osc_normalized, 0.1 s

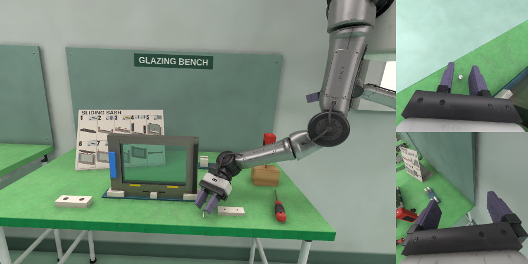R 329 -116 366, 85 40 -34, 42 -91 0, 94. L 182 588 43, -27 74 -62, 94 34 0, 32. Base. Camera -320 907 455, 84 -48 -26, -49 -87 4

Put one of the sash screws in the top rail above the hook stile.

[0.000, 0.000, 0.000, 0.000, 0.000, 0.000, -1.00, 0.000, 0.000, 0.000, 0.000, 0.000, 0.000, 0.32, 0.000, 0.000, 0.000]
